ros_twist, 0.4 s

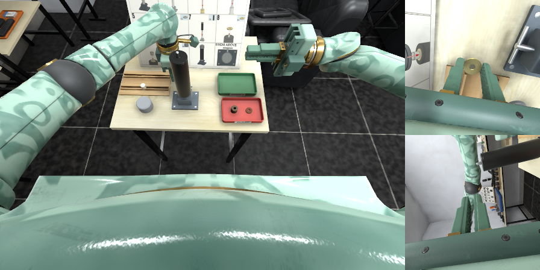R 461 -118 1027, 0 100 -1, -1 -1 -100, 7. L 584 110 812, -1 1 -100, -100 2 1, 28. Base. Head 0 69. Camera 132 0 1322, 36 0 -93, 0 -100 0

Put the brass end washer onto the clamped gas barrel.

right_twist: {linear: {x: 0.000, y: 0.000, z: 0.000}, angular: {x: 0.00, y: 0.00, z: 0.00}}
right_gripper: {position: 0.009}
left_twist: {linear: {x: 0.003, y: 0.000, z: 0.228}, angular: {x: 0.00, y: 0.00, z: 0.00}}
left_gripper: {position: 0.023}
cmd_vel: {linear: {x: 0.000, y: 0.000}, angular: {z: 0.000}}
head: {pan: 0.00, tilt: 0.00}
